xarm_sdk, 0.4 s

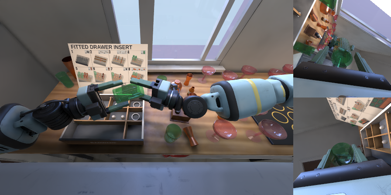R 447 42 227, 38 92 1, 1 0 -100, 61. L 416 85 228, 39 -92 0, 24 10 97, 82. Base. Head 0 52. Camera 193 0 493, 62 0 -79, 0 -100 0
right.set_servo_cartesian([446.7, 42.4, 226.7, -89.7, -0.2, -22.5])
right.set_gripper_position(468)
left.set_servo_cartesian([415.7, 84.9, 227.7, 89.9, 15.1, 22.9])
left.set_gripper_position(630)
base.move(0.0, 0.0, 0.0)
head.move(-0.1, 51.9)

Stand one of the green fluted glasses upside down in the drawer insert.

right.set_servo_cartesian([446.6, 42.4, 227.0, -89.6, -0.1, -22.5])
right.set_gripper_position(392)
left.set_servo_cartesian([415.1, 84.8, 227.7, 89.9, 15.1, 22.9])
left.set_gripper_position(305)
base.move(-0.1, 0.0, 0.0)
